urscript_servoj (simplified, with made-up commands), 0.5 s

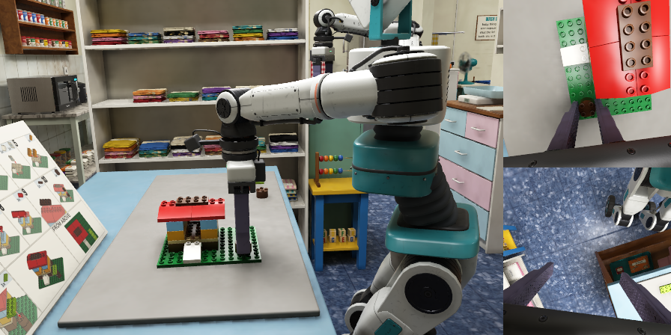R joints -7 114 30 112 -59 100 -147, 341 -377 1080, 0 0 -100, 0 100 0, 128. L joints 71 109 -77 129 -88 83 49, 259 453 880, 0 0 -100, 48 -88 0, 30. Torso joints 322. Base. Camera -87 1135 1222, 41 -88 -25, -91 -42 -3
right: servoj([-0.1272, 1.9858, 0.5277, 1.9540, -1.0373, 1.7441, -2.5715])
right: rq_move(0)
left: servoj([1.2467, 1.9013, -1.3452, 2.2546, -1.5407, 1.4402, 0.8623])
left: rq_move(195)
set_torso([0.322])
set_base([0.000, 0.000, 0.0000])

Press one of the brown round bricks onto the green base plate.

right: servoj([-0.1353, 1.9972, 0.5315, 1.9507, -1.0319, 1.7384, -2.5704])
left: servoj([1.2217, 1.8900, -1.3797, 2.2449, -1.5725, 1.3933, 0.8650])
left: rq_move(255)
